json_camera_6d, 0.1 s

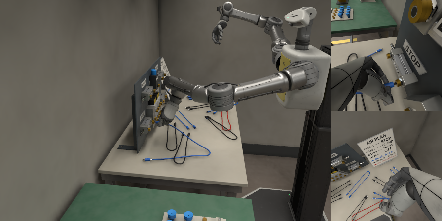R 358 -479 1985, 0 89 -45, -51 39 77, 24, tips 15 30 134, 25 71 135, 6 70 135, -11 71 131. L -36 67 1573, -43 57 70, 14 -72 67, 0, tips 18 -39 122, 19 -61 123, 7 -49 68, -11 -47 60. Base. Camera 759, 0 -93 -37
{"right": {"position": [0.358, -0.479, 1.985], "rotation": [-0.860, -0.228, -0.457, -0.511, 0.388, 0.767], "gripper": 0.024, "thumb": [0.015, 0.030, 0.134], "index": [0.025, 0.071, 0.135], "middle": [0.006, 0.070, 0.135], "ring": [-0.011, 0.071, 0.131]}, "left": {"position": [-0.036, 0.067, 1.573], "rotation": [-0.891, -0.391, -0.230, 0.143, -0.724, 0.675], "gripper": 0.000, "thumb": [0.018, -0.039, 0.122], "index": [0.019, -0.061, 0.123], "middle": [0.007, -0.049, 0.068], "ring": [-0.011, -0.047, 0.060]}, "base": [0.000, 0.000, 0.000]}

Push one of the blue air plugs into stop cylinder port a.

{"right": {"position": [0.359, -0.479, 1.985], "rotation": [-0.860, -0.228, -0.457, -0.511, 0.388, 0.767], "gripper": 0.024, "thumb": [0.015, 0.030, 0.134], "index": [0.025, 0.071, 0.135], "middle": [0.006, 0.071, 0.135], "ring": [-0.011, 0.071, 0.131]}, "left": {"position": [-0.042, 0.065, 1.575], "rotation": [-0.891, -0.391, -0.230, 0.144, -0.724, 0.675], "gripper": 0.000, "thumb": [0.021, -0.066, 0.108], "index": [0.025, -0.036, 0.107], "middle": [0.007, -0.049, 0.067], "ring": [-0.011, -0.047, 0.059]}, "base": [0.000, 0.000, 0.000]}
